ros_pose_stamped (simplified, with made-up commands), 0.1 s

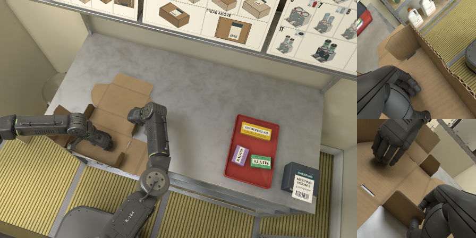R 614 -117 758, 1 0 -100, 7 100 0, 0, tips 15 30 91, 16 43 92, 5 37 58, -8 34 51, -18 34 46. L 475 4 741, 0 30 -96, -2 96 30, 35, tips 13 -15 104, 18 -63 105, 3 -64 106, -10 -64 102, -23 -65 92. Base. Camera 248 -393 1829, 38 9 -92, 28 -96 2
right_pose: {position: {x: 0.6142, y: -0.1168, z: 0.7580}, orientation: {x: 0.034, y: 0.999, z: -0.002, w: 0.004}}
right_gripper: {position: 0.0000}
right_thumb: {thumb_x: 0.0145, thumb_y: 0.0298, thumb_z: 0.0908}
right_index: {index_x: 0.0159, index_y: 0.0427, index_z: 0.0919}
right_middle: {middle_x: 0.0053, middle_y: 0.0369, middle_z: 0.0575}
right_ring: {ring_x: -0.0080, ring_y: 0.0344, ring_z: 0.0512}
right_little: {little_x: -0.0180, little_y: 0.0338, little_z: 0.0465}
left_pose: {position: {x: 0.4749, y: 0.0040, z: 0.7415}, orientation: {x: -0.010, y: 0.989, z: 0.150, w: 0.000}}
left_gripper: {position: 0.0352}
left_thumb: {thumb_x: 0.0127, thumb_y: -0.0153, thumb_z: 0.1041}
left_index: {index_x: 0.0176, index_y: -0.0626, index_z: 0.1052}
left_middle: {middle_x: 0.0033, middle_y: -0.0637, middle_z: 0.1055}
left_ring: {ring_x: -0.0102, ring_y: -0.0640, ring_z: 0.1023}
left_little: {little_x: -0.0230, little_y: -0.0653, little_z: 0.0918}
base: {forward: 0.0000, left: 0.0000, turn_left: 0.000}

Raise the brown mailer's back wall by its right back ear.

right_pose: {position: {x: 0.5976, y: -0.1149, z: 0.7722}, orientation: {x: 0.034, y: 0.998, z: -0.004, w: 0.057}}
right_gripper: {position: 0.0003}
right_thumb: {thumb_x: 0.0146, thumb_y: 0.0321, thumb_z: 0.0895}
right_index: {index_x: 0.0160, index_y: 0.0400, index_z: 0.0903}
right_middle: {middle_x: 0.0052, middle_y: 0.0367, middle_z: 0.0578}
right_ring: {ring_x: -0.0081, ring_y: 0.0345, ring_z: 0.0510}
right_little: {little_x: -0.0177, little_y: 0.0338, little_z: 0.0467}
left_pose: {position: {x: 0.4744, y: 0.0061, z: 0.7345}, orientation: {x: -0.010, y: 0.988, z: 0.157, w: -0.001}}
left_gripper: {position: 0.0437}
left_thumb: {thumb_x: 0.0127, thumb_y: -0.0148, thumb_z: 0.1042}
left_index: {index_x: 0.0176, index_y: -0.0786, index_z: 0.1052}
left_middle: {middle_x: 0.0034, middle_y: -0.0650, middle_z: 0.1070}
left_ring: {ring_x: -0.0103, ring_y: -0.0644, ring_z: 0.1023}
left_little: {little_x: -0.0229, little_y: -0.0657, little_z: 0.0919}
base: {forward: 0.0002, left: 0.0000, turn_left: 0.000}
